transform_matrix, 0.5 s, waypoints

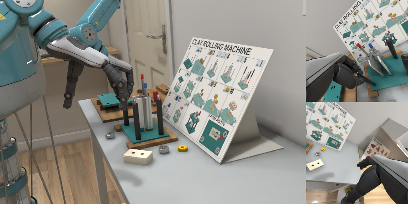R 439 -228 211, 0 0 -100, 100 0 0, 96, tips 15 -12 123, 21 106 124, 4 106 125. L 387 142 122, 2 2 -100, -64 -77 -3, 6, tips 15 -34 124, 24 -55 125, 6 -55 125. Base. Camera 679 -814 393, -20 94 -29, 98 18 -8
right matrix: 0.000 1.000 0.000 0.439 1.000 0.000 0.000 -0.228 0.000 0.000 -1.000 0.211; gripper: 0.096; thumb: 0.015 -0.012 0.123; index: 0.021 0.106 0.124; middle: 0.004 0.106 0.125
left matrix: 0.767 -0.641 0.020 0.387 -0.641 -0.767 0.020 0.142 0.003 -0.028 -1.000 0.122; gripper: 0.006; thumb: 0.015 -0.034 0.124; index: 0.024 -0.055 0.125; middle: 0.006 -0.055 0.125
base: 0.000 0.000 0.000

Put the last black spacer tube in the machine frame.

left matrix: 0.768 -0.641 0.020 0.387 -0.641 -0.767 0.019 0.142 0.003 -0.028 -1.000 0.122; gripper: 0.013; thumb: 0.015 -0.030 0.125; index: 0.025 -0.059 0.126; middle: 0.006 -0.059 0.126
